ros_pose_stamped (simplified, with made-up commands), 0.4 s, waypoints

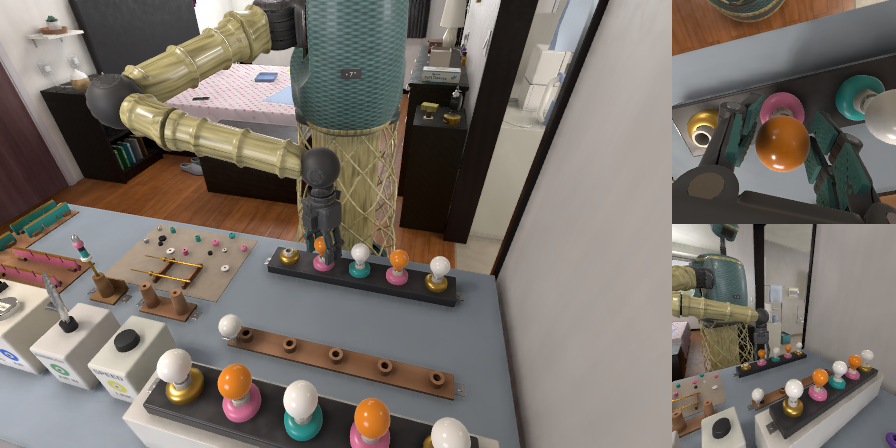R 603 -79 80, 0 1 -100, 70 71 1, 54. Camera 1251 -50 656, -79 0 -61, 1 100 -1
pose: {position: {x: 0.6026, y: -0.0790, z: 0.0801}, orientation: {x: -0.378, y: -0.926, z: -0.005, w: 0.000}}
gripper: {position: 0.0537}

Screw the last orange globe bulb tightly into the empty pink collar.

pose: {position: {x: 0.6029, y: -0.0796, z: 0.0805}, orientation: {x: 0.024, y: -1.000, z: -0.005, w: -0.002}}
